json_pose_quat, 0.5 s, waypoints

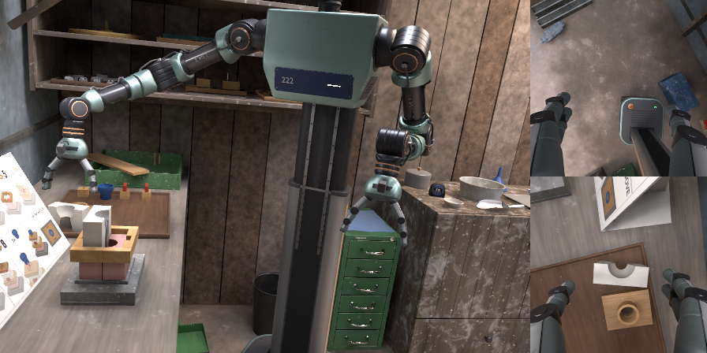R 382 -640 943, 17 7 -98, 40 -91 0, 122, tips 0 -70 146, 12 69 147, -12 69 147. L 270 249 977, 30 0 -95, 0 -100 0, 126, tips 0 75 145, 12 -74 147, -12 -74 147. Base. Camera 1341 369 1377, -90 -36 -26, -39 91 10
{"right": {"position": [0.382, -0.640, 0.943], "rotation": [0.018, -0.974, -0.206, -0.092], "gripper": 0.122, "thumb": [0.000, -0.070, 0.146], "index": [0.012, 0.069, 0.147], "middle": [-0.012, 0.069, 0.147]}, "left": {"position": [0.270, 0.249, 0.977], "rotation": [0.001, -0.989, 0.000, -0.151], "gripper": 0.126, "thumb": [0.000, 0.075, 0.145], "index": [0.012, -0.074, 0.147], "middle": [-0.012, -0.074, 0.147]}, "base": [0.000, 0.000, 0.000]}

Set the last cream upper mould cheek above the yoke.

{"right": {"position": [0.385, -0.644, 0.868], "rotation": [0.014, -0.984, -0.143, -0.109]}, "left": {"position": [0.270, 0.250, 0.977]}}
